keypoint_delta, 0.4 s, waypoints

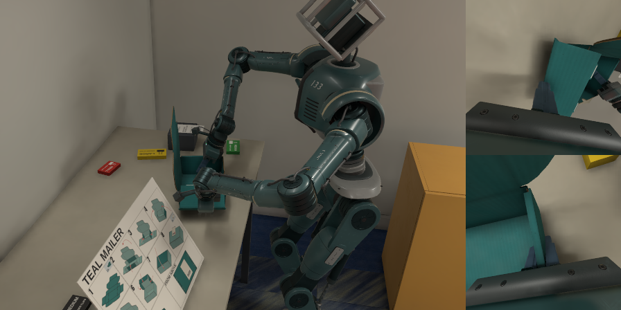R -98 963 1587, -44 90 -2, -7 -1 100, 9. L -61 919 1284, -4 83 55, -5 -56 83, 0. Base. Camera 986, 1 49 87, 100 -3 0

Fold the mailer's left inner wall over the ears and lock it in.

R502519501496498506497498497 L494495515495439562498503507 B500500500
